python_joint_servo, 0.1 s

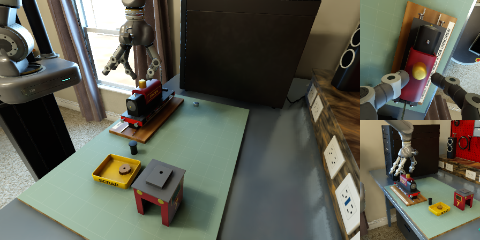R joints -55 12 -30 114 -10 65 160, 466 213 214, 0 0 -100, -92 -40 0, 35, tips 0 -30 176, 30 122 160, 0 28 178, -30 120 161. Torso joints 772. Base. Camera 938 -273 456, -44 71 -55, 84 54 2
arm.servo_j([-0.958, 0.214, -0.525, 1.986, -0.182, 1.137, 2.794])
arm.gripper.move(0.035)
arm.move_thumb(0.000, -0.030, 0.176)
arm.move_index(0.030, 0.122, 0.160)
arm.move_middle(0.000, 0.028, 0.178)
arm.move_ring(-0.030, 0.120, 0.161)
torso.move(0.772)
base.move(0.000, 0.000, 0.000)

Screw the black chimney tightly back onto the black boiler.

arm.servo_j([-0.896, 0.191, -0.500, 1.962, -0.219, 1.187, 2.485])
arm.move_index(0.030, 0.124, 0.157)
arm.move_ring(-0.030, 0.124, 0.157)
base.move(0.000, 0.000, -0.001)
